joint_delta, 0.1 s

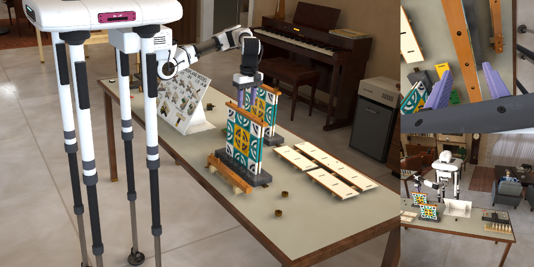R joints -2 105 77 119 70 95 -30, 440 -346 295, 0 2 -100, -100 -1 0, 48. Torso joints 681. Base. Camera -478 -1594 883, 45 79 -43, 87 -49 2

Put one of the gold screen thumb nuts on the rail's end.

R500509485493484511502500 B500500500
